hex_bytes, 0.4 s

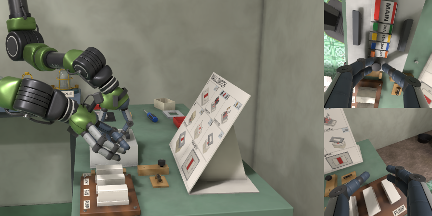R -94 325 987, 80 57 -16, -20 0 -98, 37, tips 0 -28 145, 12 27 146, -12 26 146. L -139 375 1260, 0 100 -1, 98 0 21, 18, tips 0 17 145, 12 -17 147, -12 -19 147. Base. Camera 468, 0 22 98, 100 -2 0

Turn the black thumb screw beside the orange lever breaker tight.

8007FC7FB800800800B388008008008008008008008008008017FC80D7FD802508C6480082D8018007D37FF8007DA7F6800800800
